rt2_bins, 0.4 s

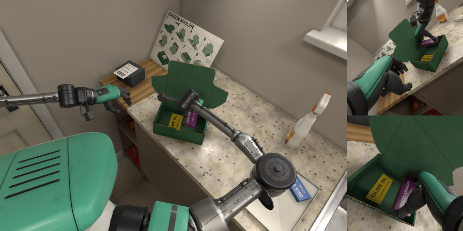R 560 -203 1015, 0 -6 -100, 100 -8 1, 96, tips 15 -12 122, 20 108 122, 4 109 123, -12 109 120, -28 104 103. L 491 61 1078, 29 -25 -93, -67 64 -38, 37, tips 15 -21 124, 21 -73 126, 3 -72 126, -13 -73 121, -27 -76 110. Base. Camera -49 -207 1708, 65 7 -76, 17 -98 5

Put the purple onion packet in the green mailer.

0 135 131 100 128 128 128 13 128 127 128 128 128 128 128 128 128 129 128 128 128 128 128 128 128 128 128 128 128 157 128 128 128 128 128 128 128 128 128 128 128 128 128 128 128 128 128 128
